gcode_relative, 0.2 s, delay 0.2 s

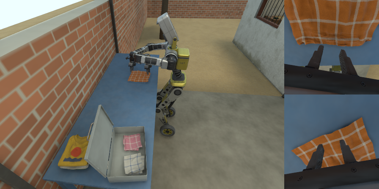R 505 -95 74, 12 0 -99, -20 -98 -3, 40. L 292 -78 72, -9 1 -100, -20 -98 1, 40. Base. Camera 77 1432 1013, 15 -75 -65, -98 -18 -1

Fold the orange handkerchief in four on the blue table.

T1 G91 G1 X2.7 Y5.3 Z-13.3 A-0.4 B0.1 C5.6 S39.8
T2 G91 G1 X0.0 Y-3.1 Z-12.1 A0.6 B0.7 C5.7 S39.7
